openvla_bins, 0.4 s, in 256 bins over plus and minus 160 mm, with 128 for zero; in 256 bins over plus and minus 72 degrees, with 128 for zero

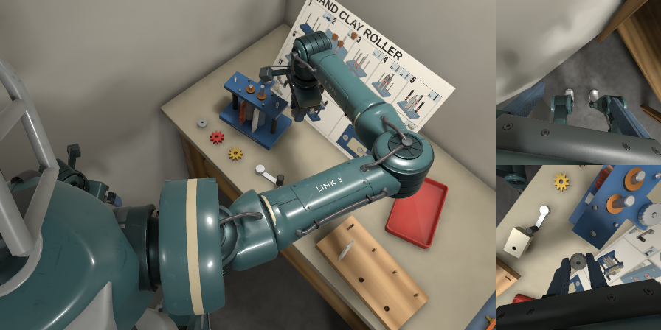R 118 -130 992, -3 45 89, -21 -88 43, 27. L -376 86 1018, -1 29 96, 99 13 -3, 110. Base. Camera 981, 3 -45 -89

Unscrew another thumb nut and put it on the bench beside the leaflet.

143 153 162 126 162 196 50 128 128 128 128 128 128 255 128 128 128
